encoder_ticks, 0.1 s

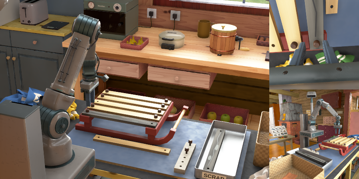R joints 17 32 32 111 -25 44 -63, 526 68 176, 0 0 -100, -100 -3 0, 36. Torso joints 596. Base. Camera -1158 -787 1117, 85 32 -42, 35 -94 1
2242,2416,2413,3310,1769,2543,1336,36,596,0,0,2048

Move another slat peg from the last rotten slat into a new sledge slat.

2212,2423,2403,3321,1762,2525,1376,36,596,0,0,2048
